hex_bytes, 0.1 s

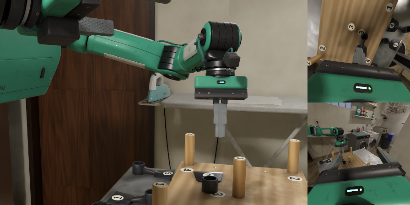R -30 -39 464, 79 7 61, 60 -28 -74, 110. L 145 189 787, -2 97 -23, -99 1 10, 0. Camera 341, 0 16 99, 100 0 0

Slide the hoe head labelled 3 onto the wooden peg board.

8008008008008008000007FE81382C800800800A2E
